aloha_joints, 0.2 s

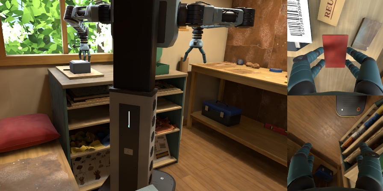R joints 91 64 -97 122 87 -85 -32, 400 -227 1001, -1 0 -100, 0 100 0, 112, tips 19 -66 131, 19 66 131, -19 66 131, -19 -66 131. L joints 94 81 -115 67 99 -71 -141, 413 608 929, 0 0 -100, 58 81 0, 50, tips 19 33 131, 19 -33 131, -19 -33 131, -19 33 131. Torso joints 766. Base. Camera -1044 -346 1180, 91 29 -29, 31 -95 4
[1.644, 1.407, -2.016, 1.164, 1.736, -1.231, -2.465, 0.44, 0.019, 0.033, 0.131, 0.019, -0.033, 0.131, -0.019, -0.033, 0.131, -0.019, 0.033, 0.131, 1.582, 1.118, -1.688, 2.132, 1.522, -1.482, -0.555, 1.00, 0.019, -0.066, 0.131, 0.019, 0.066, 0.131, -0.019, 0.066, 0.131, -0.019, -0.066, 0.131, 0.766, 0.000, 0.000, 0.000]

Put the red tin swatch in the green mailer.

[1.720, 1.446, -1.959, 1.204, 1.677, -1.354, -2.448, 0.31, 0.019, 0.022, 0.129, 0.019, -0.016, 0.127, -0.019, -0.016, 0.127, -0.019, 0.015, 0.128, 1.582, 1.117, -1.688, 2.130, 1.522, -1.481, -0.556, 1.00, 0.019, -0.065, 0.131, 0.019, 0.066, 0.131, -0.019, 0.066, 0.131, -0.019, -0.066, 0.131, 0.766, 0.000, 0.000, 0.000]
